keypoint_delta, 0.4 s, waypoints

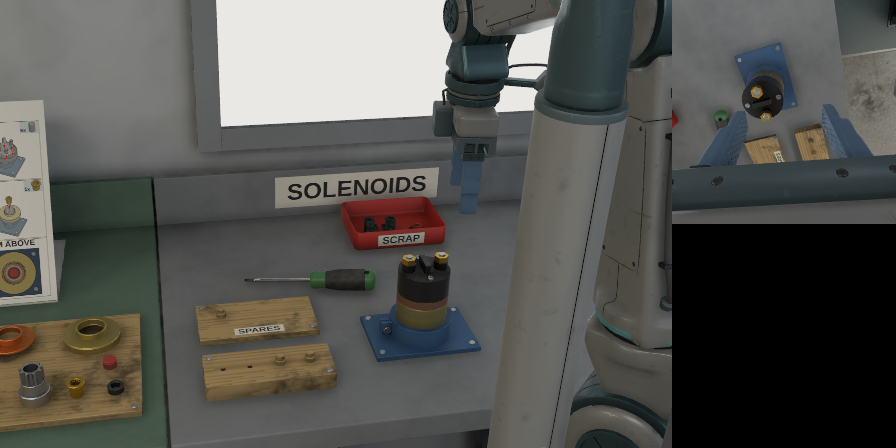R 173 478 1003, 0 100 0, 1 0 -100, 70. Base. Camera 730, 1 47 88, 100 -3 0

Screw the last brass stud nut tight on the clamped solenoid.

done
